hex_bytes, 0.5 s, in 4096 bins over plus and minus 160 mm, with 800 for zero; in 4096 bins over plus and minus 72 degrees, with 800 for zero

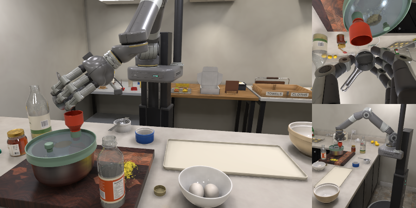R -284 172 659, -77 62 -16, 4 -21 -98, 52, tips 0 -36 176, 30 26 177, 0 39 178, -30 29 177. Base. Camera 445, 0 28 96, 100 0 0

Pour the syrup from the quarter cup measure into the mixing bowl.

89D7E17B877A5D57F3C19800800800800800800800800800800800800800800800
